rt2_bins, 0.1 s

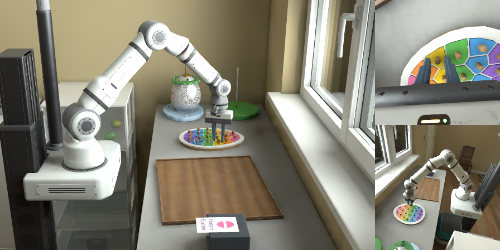R 570 272 42, 0 -1 -100, -97 23 0, 25. Camera 407 -1610 809, 2 94 -35, 100 -2 0

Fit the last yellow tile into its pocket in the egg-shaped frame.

0 127 128 145 128 128 123 198
